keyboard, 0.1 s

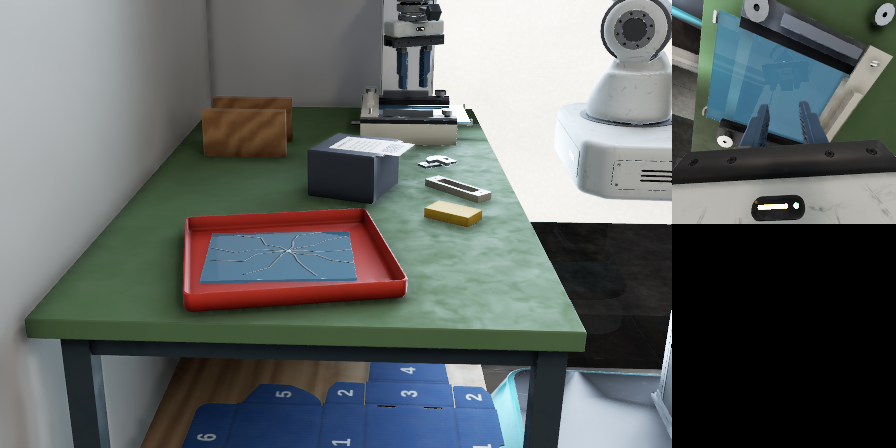R 155 299 1638, 2 100 0, -92 1 -40, 35. Base. Camera 402, 0 34 94, 100 0 0

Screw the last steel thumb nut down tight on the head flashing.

> a9 s14 q11
